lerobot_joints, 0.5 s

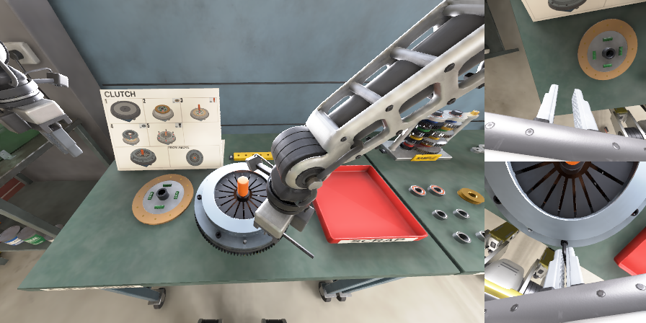R joints 134 12 -132 134 -71 42 48, 266 -71 143, 0 0 -100, 76 -65 0, 5. L joints 81 73 -66 95 -91 107 1, 419 420 233, -1 0 -100, -34 -94 1, 24. Torso joints 464. Base. Head 0 45. Camera 121 0 490, 71 0 -71, 0 -100 0
{"right_j1.pos": 133.6, "right_j2.pos": 12.2, "right_j3.pos": -132.1, "right_j4.pos": 134.4, "right_j5.pos": -71.2, "right_j6.pos": 42.1, "right_j7.pos": 47.5, "right_grip.pos": 5, "left_j1.pos": 81.5, "left_j2.pos": 72.8, "left_j3.pos": -65.6, "left_j4.pos": 94.6, "left_j5.pos": -90.9, "left_j6.pos": 106.6, "left_j7.pos": 1.0, "left_grip.pos": 22, "t1.pos": 464.3, "forward.pos": 0.0, "left.pos": 0.0, "turn_left.pos": 0.0, "pan.pos": 0.1, "tilt.pos": 45.0}

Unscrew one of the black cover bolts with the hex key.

{"right_j1.pos": 130.9, "right_j2.pos": 14.3, "right_j3.pos": -130.9, "right_j4.pos": 134.2, "right_j5.pos": -73.8, "right_j6.pos": 44.7, "right_j7.pos": 31.0, "right_grip.pos": 0, "left_j1.pos": 81.5, "left_j2.pos": 72.7, "left_j3.pos": -65.7, "left_j4.pos": 94.4, "left_j5.pos": -90.9, "left_j6.pos": 106.7, "left_j7.pos": 1.0, "left_grip.pos": 22, "t1.pos": 464.0, "forward.pos": 0.0, "left.pos": 0.1, "turn_left.pos": 0.0, "pan.pos": 0.0, "tilt.pos": 45.0}
